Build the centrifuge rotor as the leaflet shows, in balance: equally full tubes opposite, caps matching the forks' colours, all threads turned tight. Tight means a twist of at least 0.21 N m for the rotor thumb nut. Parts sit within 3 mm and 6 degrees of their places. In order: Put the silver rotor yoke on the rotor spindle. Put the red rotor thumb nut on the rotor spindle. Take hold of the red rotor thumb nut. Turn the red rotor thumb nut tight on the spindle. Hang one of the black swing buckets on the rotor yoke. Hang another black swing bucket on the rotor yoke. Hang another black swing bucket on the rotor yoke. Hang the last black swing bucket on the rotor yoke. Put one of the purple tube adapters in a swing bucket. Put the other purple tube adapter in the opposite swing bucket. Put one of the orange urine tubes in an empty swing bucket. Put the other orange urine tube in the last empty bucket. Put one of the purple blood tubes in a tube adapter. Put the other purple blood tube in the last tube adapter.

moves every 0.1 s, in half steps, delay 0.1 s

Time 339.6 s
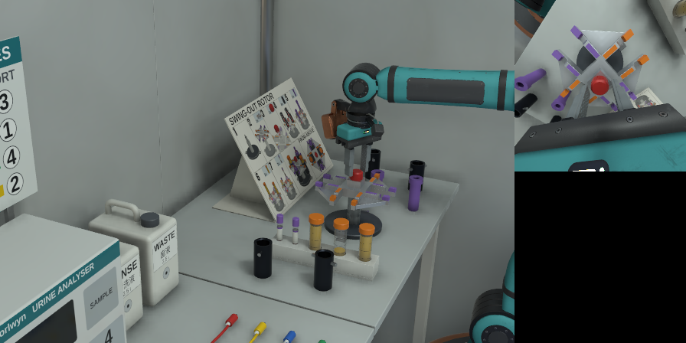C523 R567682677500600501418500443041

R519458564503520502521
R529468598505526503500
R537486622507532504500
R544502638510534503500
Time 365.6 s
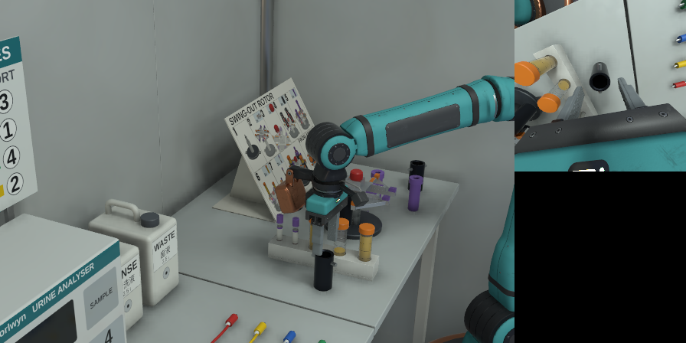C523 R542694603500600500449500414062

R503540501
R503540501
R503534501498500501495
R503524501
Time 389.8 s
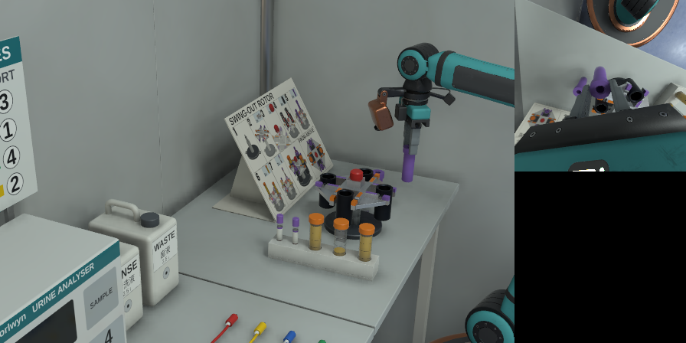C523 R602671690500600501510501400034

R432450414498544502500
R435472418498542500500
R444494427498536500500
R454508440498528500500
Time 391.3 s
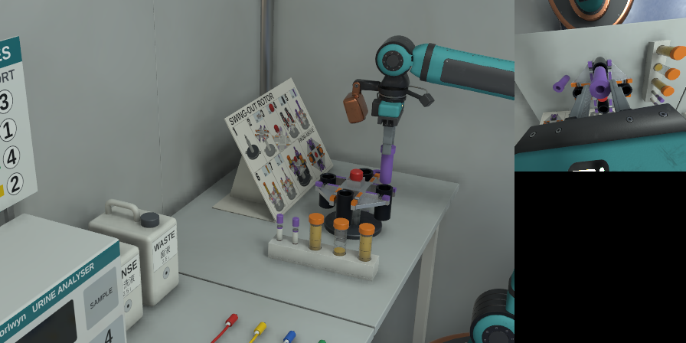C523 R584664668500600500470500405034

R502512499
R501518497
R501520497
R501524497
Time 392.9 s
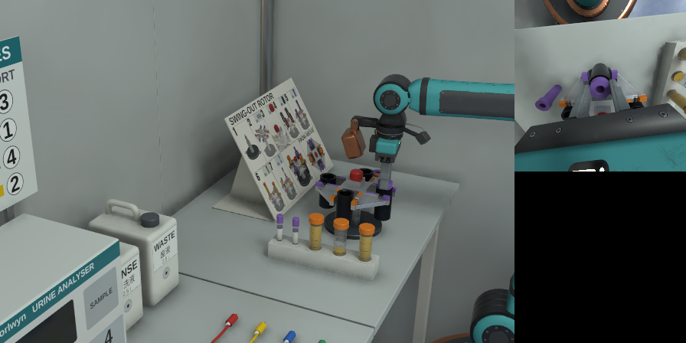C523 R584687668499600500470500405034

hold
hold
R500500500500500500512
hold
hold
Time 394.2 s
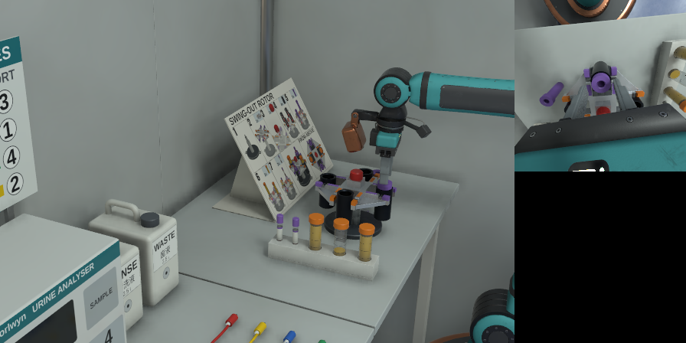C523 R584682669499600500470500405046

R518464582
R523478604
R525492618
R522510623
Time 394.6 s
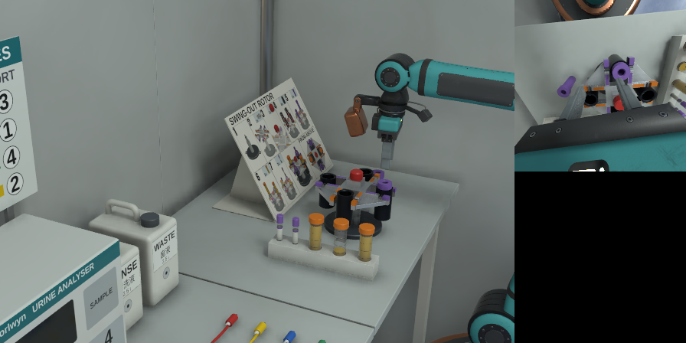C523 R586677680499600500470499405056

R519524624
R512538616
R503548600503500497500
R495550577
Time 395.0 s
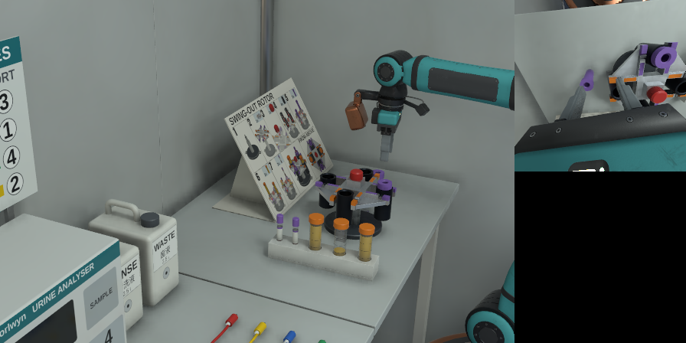C523 R589680699499600499470499405056

R487546552
R487534531
R488524516
R494512506
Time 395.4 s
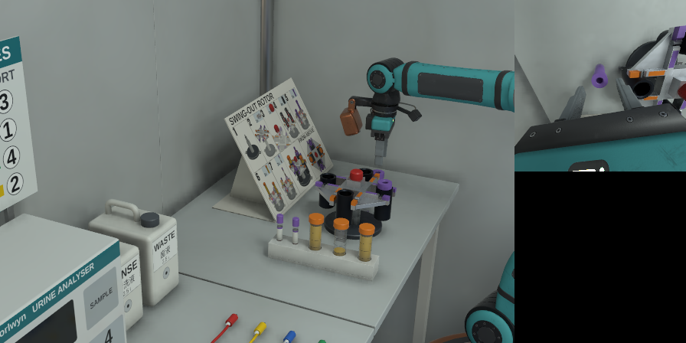C523 R587688710500600500470500405056

R496506501
hold
hold
hold
hold
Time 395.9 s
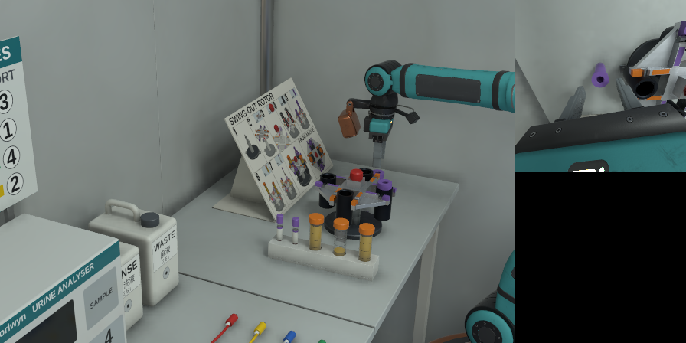C523 R586689710500600500470500405056

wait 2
R502508499
R504518499
R504532499
R502540499
R501540497
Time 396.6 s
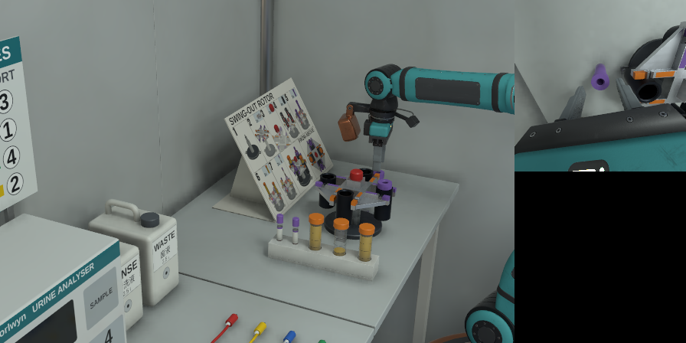C523 R587693710500600500470500405056

R501536497498500501495
R501526497
R502516499
hold
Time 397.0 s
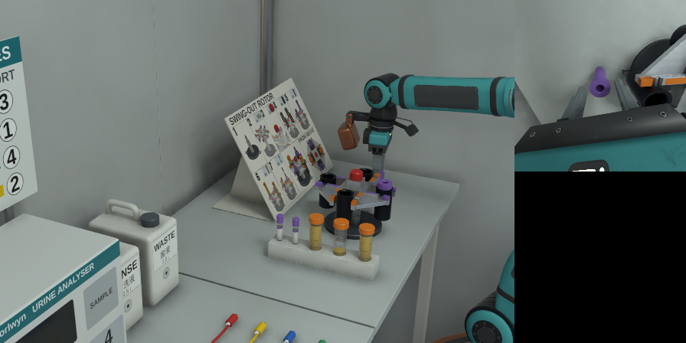C523 R587698710500600500470500405051

hold
hold
R502498499502500499477
hold
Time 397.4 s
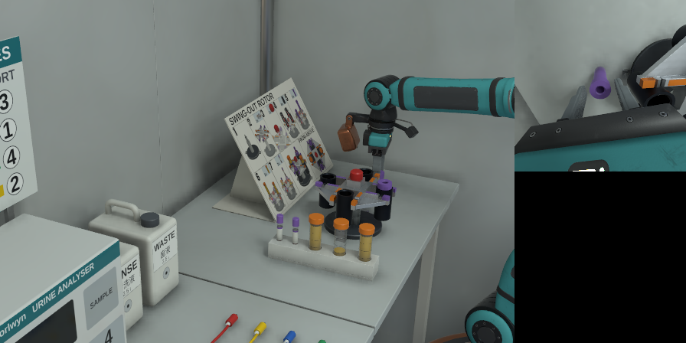C523 R587699710500600500470500405051

hold
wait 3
R501488497501500502492
R499476498
R494456502
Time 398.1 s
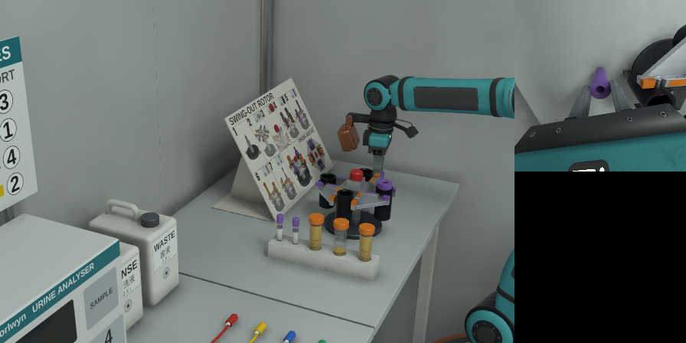C523 R587699710500600500470500405035

R485438507
R468418512
R450402516
R433392513
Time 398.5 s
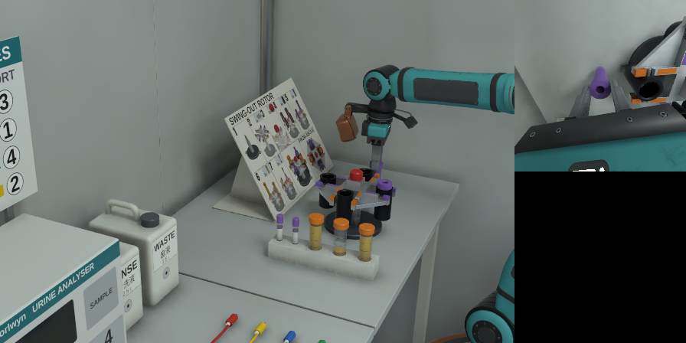C523 R585693711499600501470500405035

R422386506
R415388485499500498500
R416394460
R419414429
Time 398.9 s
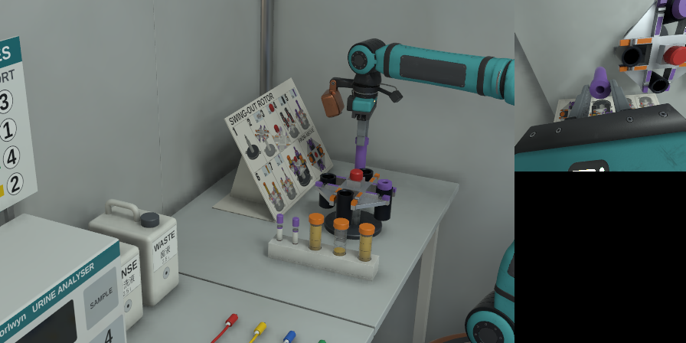C523 R573674712500600501470501405035

R425436404
R432466392
R437488394
R446504408
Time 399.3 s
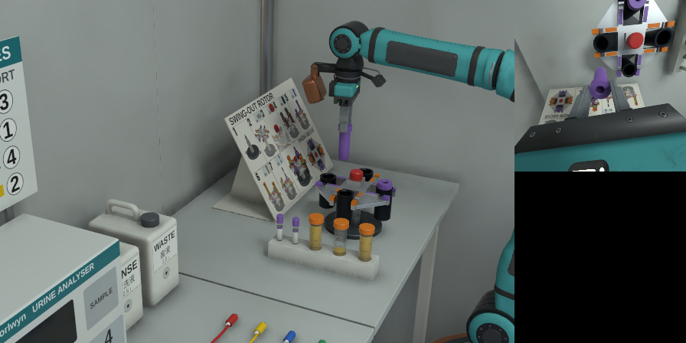C523 R560662700501600501470501405035

R454512427
R467512448
R478510465
R489506480
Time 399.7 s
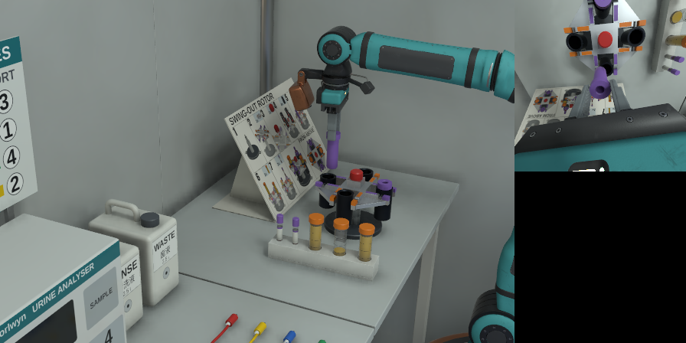C523 R552663687501600501470501405035

hold
hold
hold
hold
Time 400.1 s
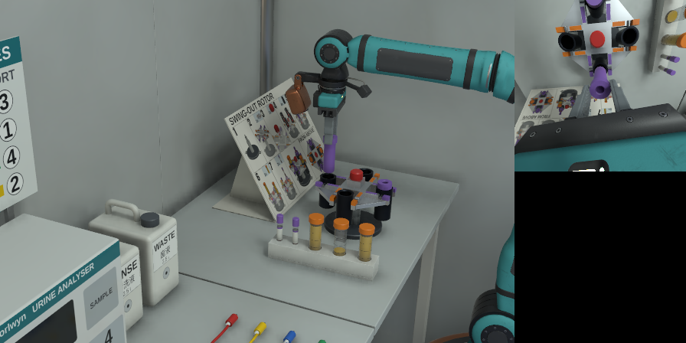C523 R550664685500600500470501405035

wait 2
R502502499
R502506499
R502512499
R502516499
R502518499
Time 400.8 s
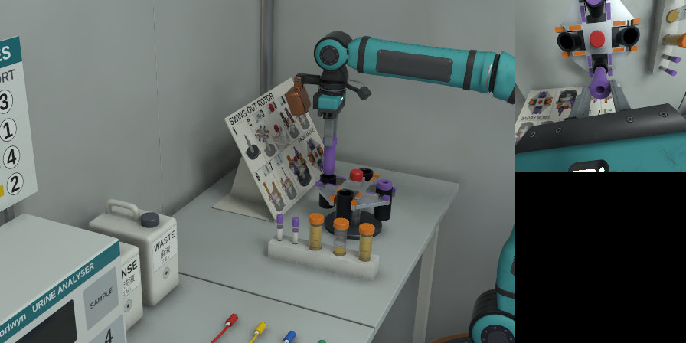C523 R550665685500600500470500405035

R502522499
R502528499
R502538499
R502550499
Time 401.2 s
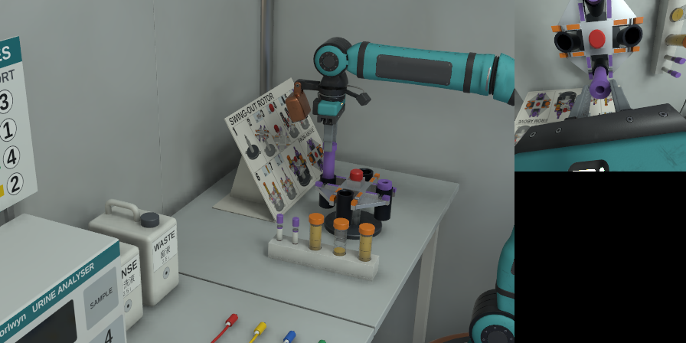C523 R550670685501600500470500405035

R502558499
R502564499
R502562499
R502556499
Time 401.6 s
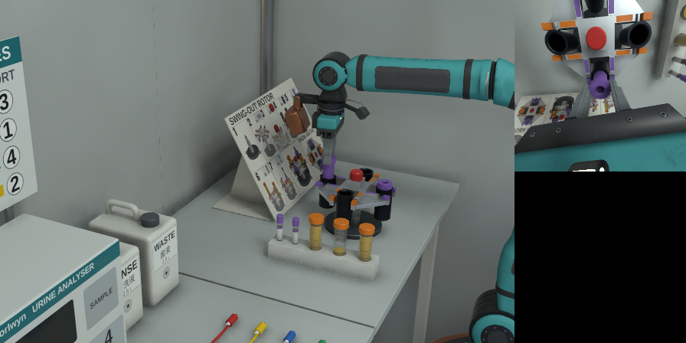C523 R550679685501600500470500405035

R504544499
R502530499
R502520499
hold
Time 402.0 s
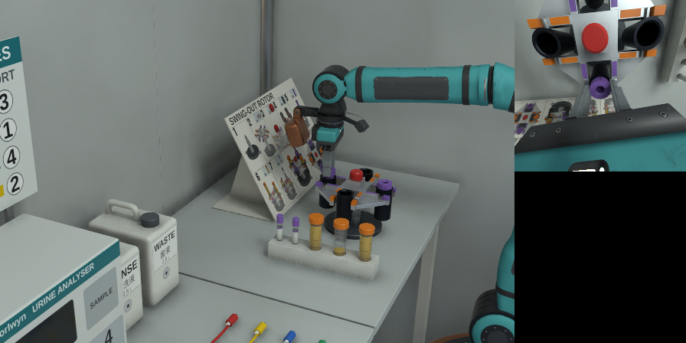C523 R550687685501600500470500405035

hold
hold
hold
R502498499500500500511
hold
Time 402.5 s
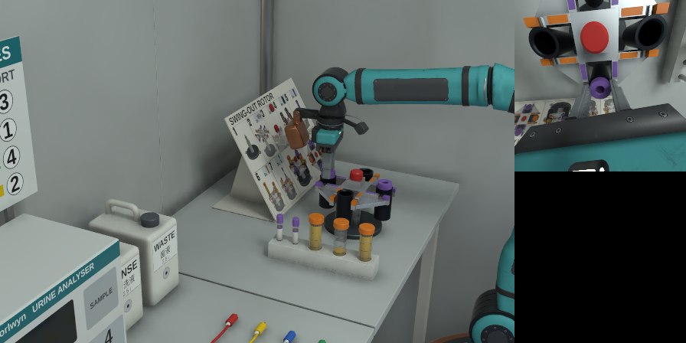C523 R550688685500600500470500405035

hold
hold
R502494499
R502484499
R501472497
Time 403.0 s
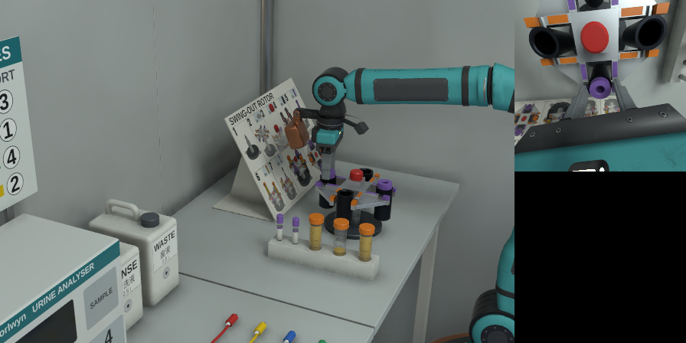C523 R550688685501600500470500405046

R501460496
R498456482
R496456461
R490460430500500500509
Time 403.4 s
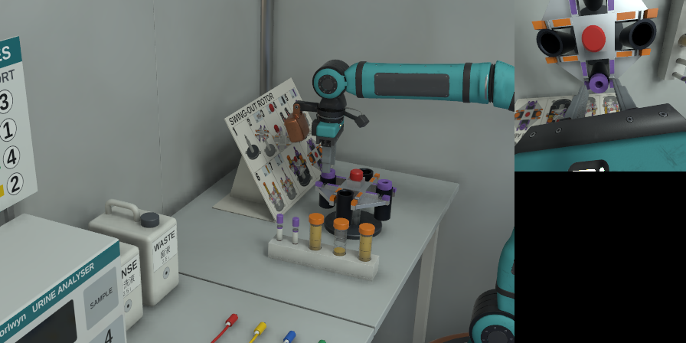C523 R550682684501600500470500405046

R485468400
R479480376
R476492365
R474502361499500503500
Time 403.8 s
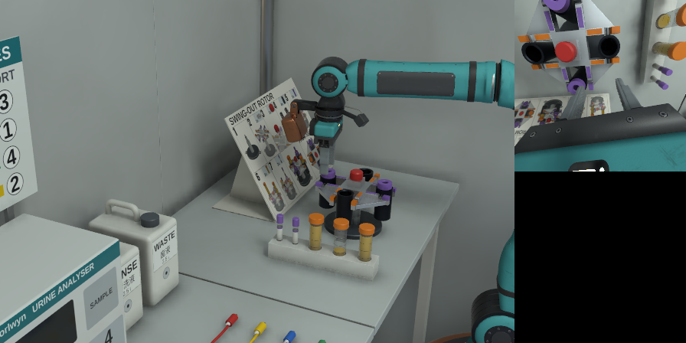C523 R548678671501600501470501405055

R474510359
R474518366
R475524376
R478526392
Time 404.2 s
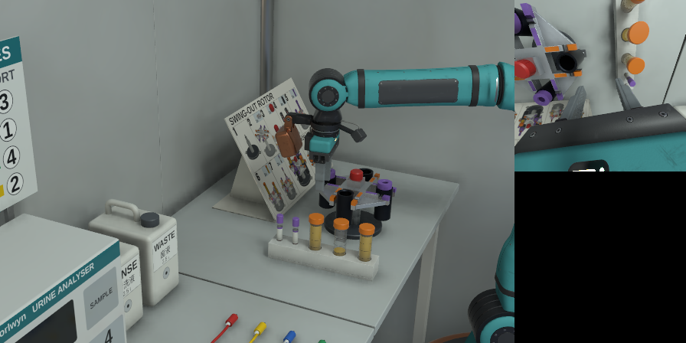C523 R543679647500600501470501405055

R482522409
R486518429
R489512451
R495506470
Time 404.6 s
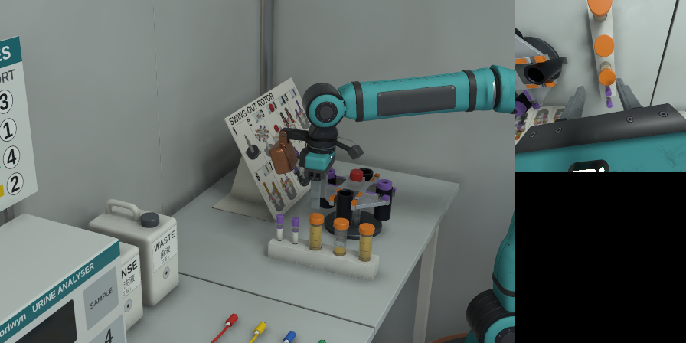C523 R540683633500600501470501405055

hold
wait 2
R502498499
hold
hold
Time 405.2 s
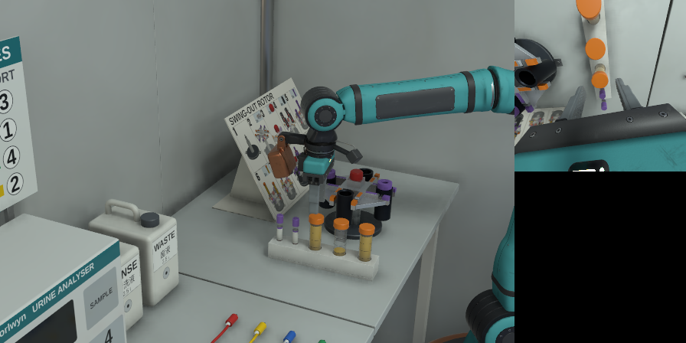C523 R539684630500600500470500405055

hold
R503508501
R503518501
R503532501
R503540501
R502540499
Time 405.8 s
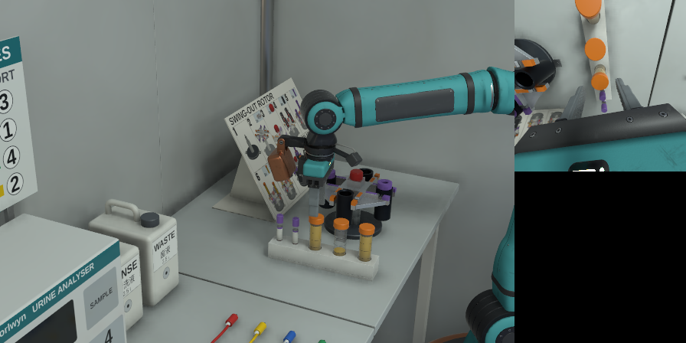C523 R539686630500600500470500405055

R502536499500500500495
R502524499
R503516501
hold
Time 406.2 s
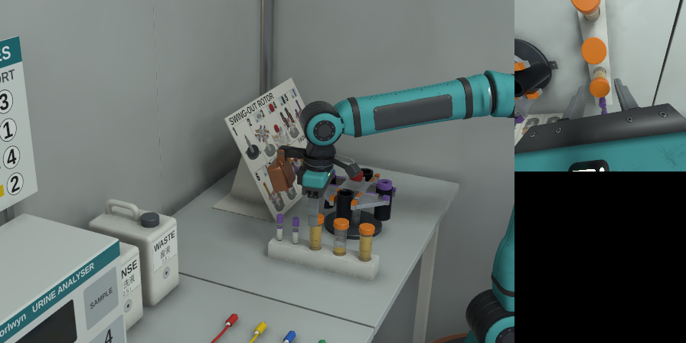C523 R539692630500600500470500405050

hold
hold
R502498499500500500477
hold
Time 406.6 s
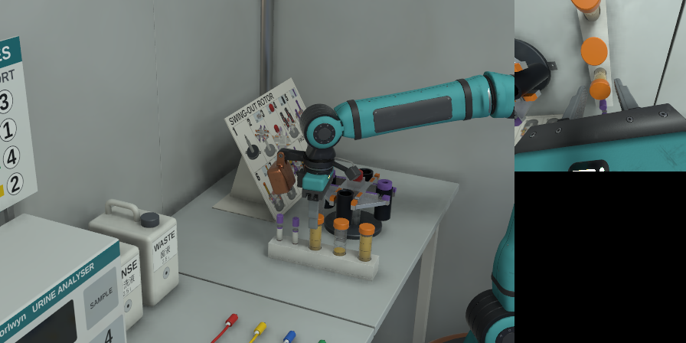C523 R539694630500600500470500405050

hold
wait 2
R502498499498500501492
hold
hold
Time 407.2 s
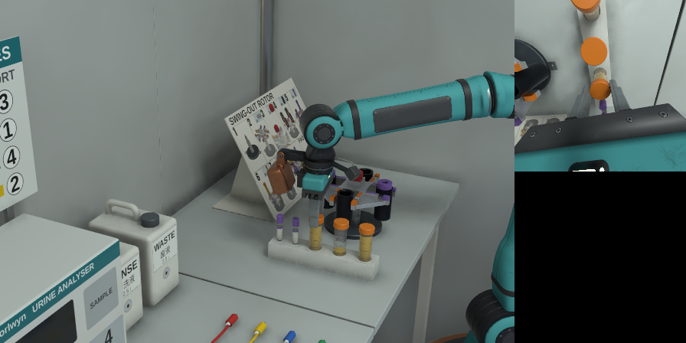C523 R539694630500600500470500405034

R502498499500500500500
hold
hold
R503488501
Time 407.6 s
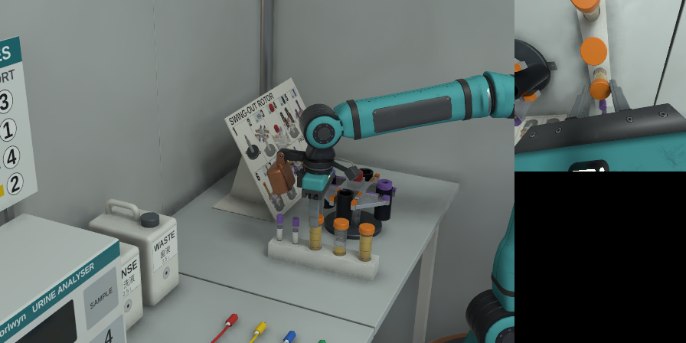C523 R539694630500600500470500405034

R503478501
R503462501
R504450499
R504434501
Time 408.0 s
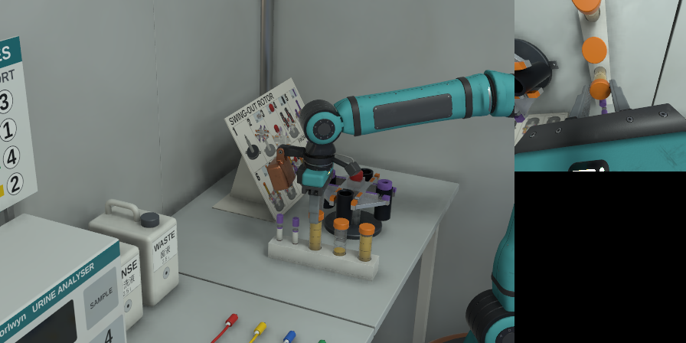C523 R539690630500600500470500405034

R506422504
R514410519
R526404536
R540400554
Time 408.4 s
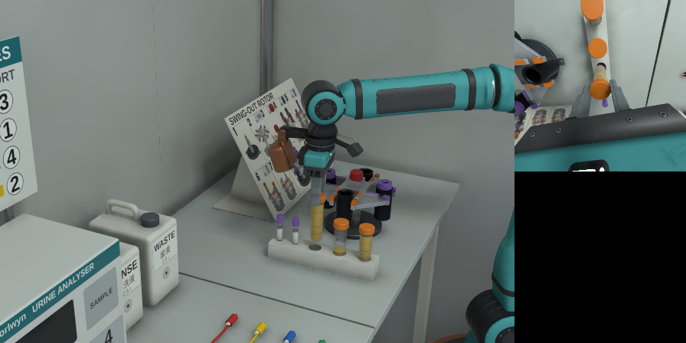C523 R540678631500600500470500405034

R551402568
R557408580
R561418585
R562442587
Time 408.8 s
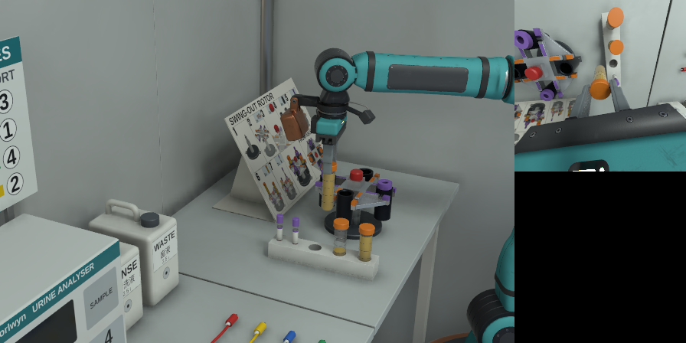C523 R547663642500600499470499405034

R558466582
R550490572
R540506561
R529512545
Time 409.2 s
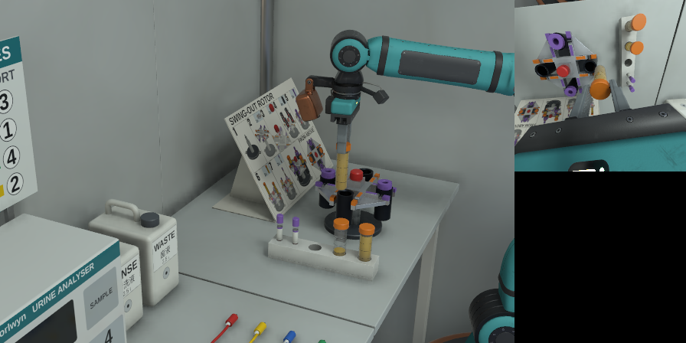C523 R556658655500600499470499405034

R520510529
R512506517
R506502506
hold
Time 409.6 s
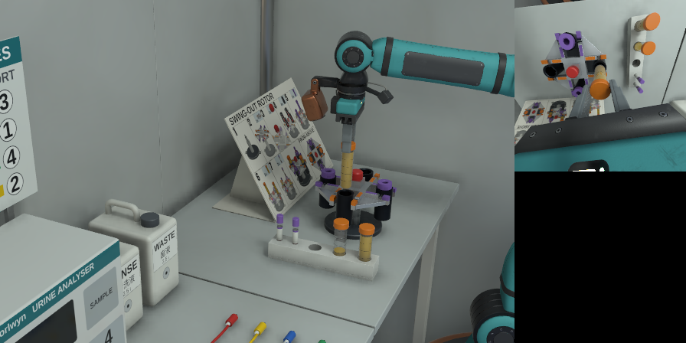C523 R559660660500600500470500405034

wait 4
R502502499
R502506499
R502512499
R502516499
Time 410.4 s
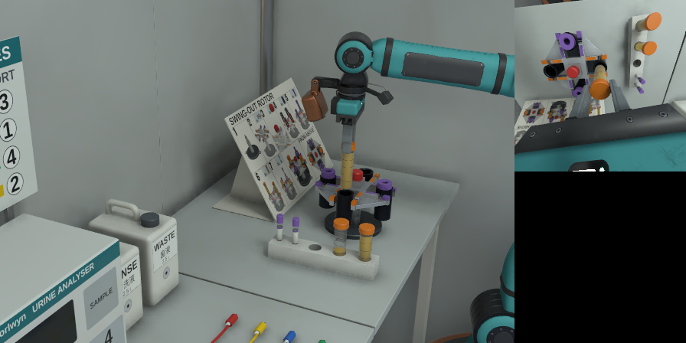C523 R559660660500600500470500405034

R502520499
R502524499
R502530499
R502536499
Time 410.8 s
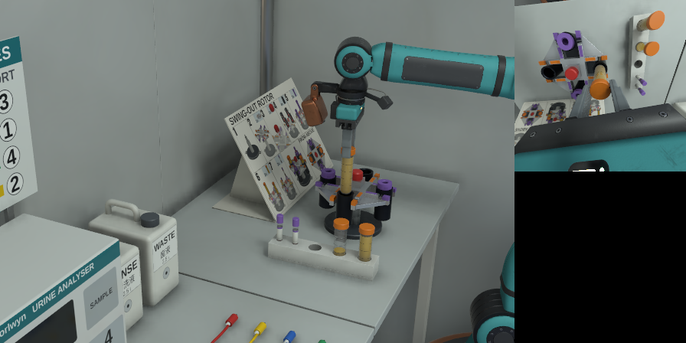C523 R559664660500600500470500405034

R504548499
R504560499
R502564499
R502564499
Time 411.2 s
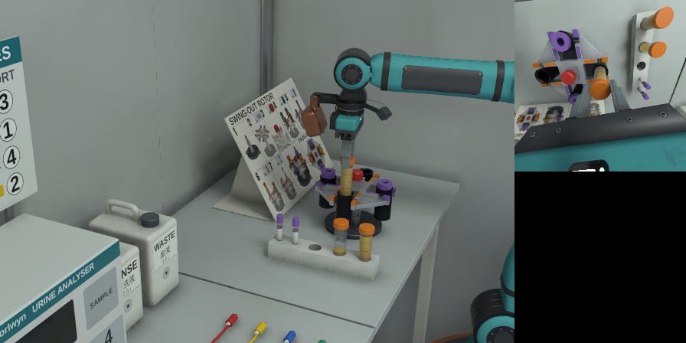C523 R559671660500600500470500405034

R502556499
R502544499501500502500
R504532499
R502520499
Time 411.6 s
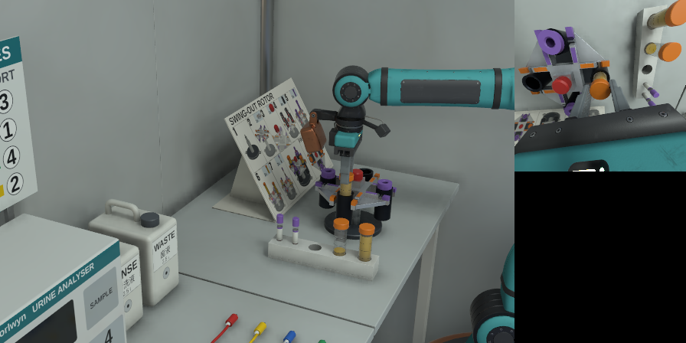C523 R559680660500600500470500405034

hold
hold
hold
R502498499500500500511
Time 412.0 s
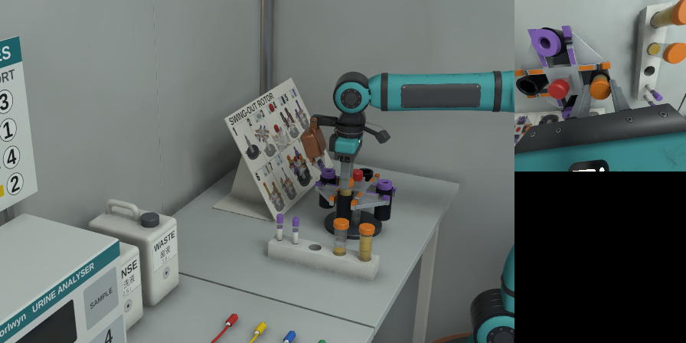C523 R559684660500600500470500405034

hold
hold
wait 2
R502490499
R502478499
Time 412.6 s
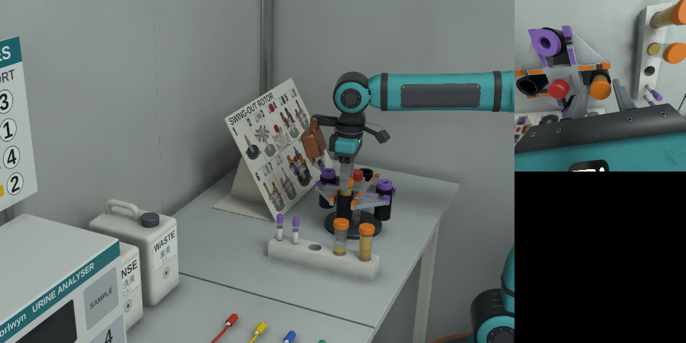C523 R559684660500600500470500405045

R501464497
R503454495
R506452479
R511452456500500500510
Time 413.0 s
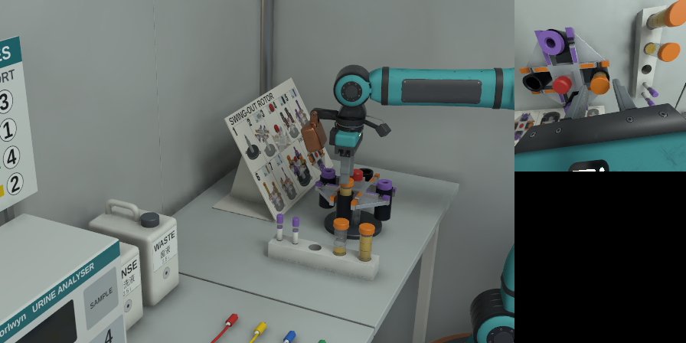C523 R559678660500600500470500405045

R519466421
R522480392
R526504372
R527522368
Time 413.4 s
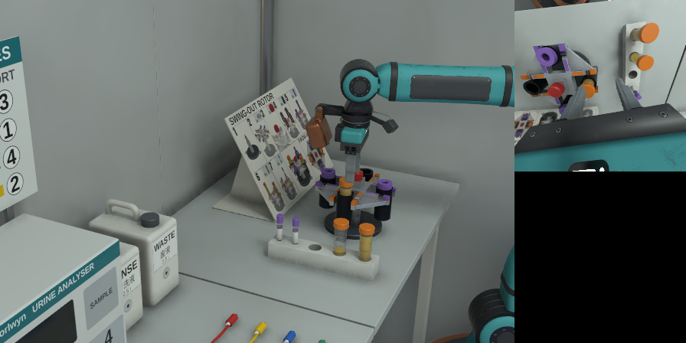C523 R561673648500600500470500405055

R524536373
R522542384
R517542402
R515536422
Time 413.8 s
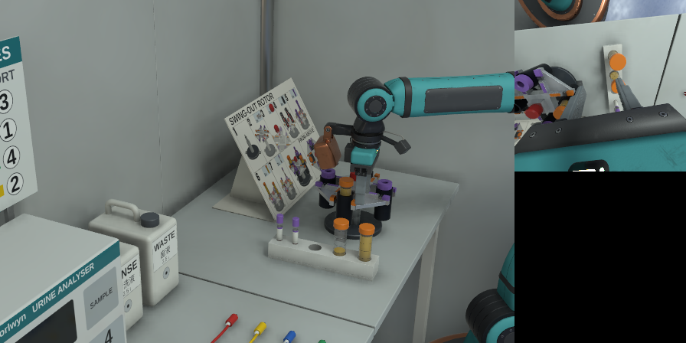C523 R565679628500600501470501405055

R511526444
R509518462
R505510477
hold
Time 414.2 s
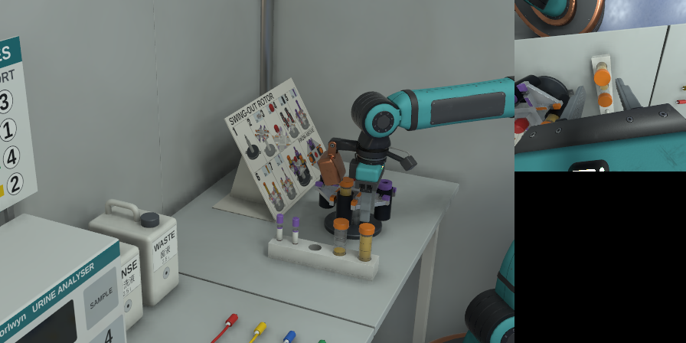C523 R566683619500600500470500405055

hold
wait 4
R502508499
R502518499
R502532499
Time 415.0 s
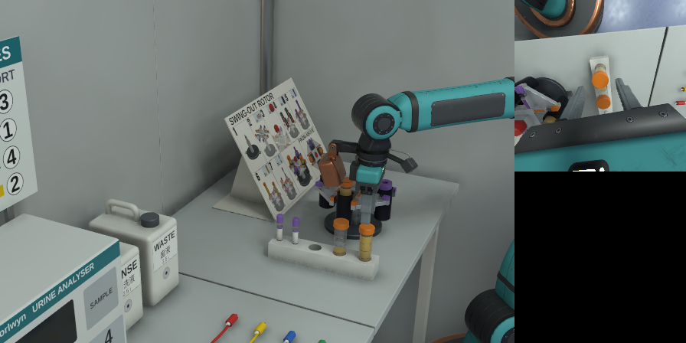C523 R566684618500600500470500405055

R502540499
R502542499
R502536499500500500495
R502526499
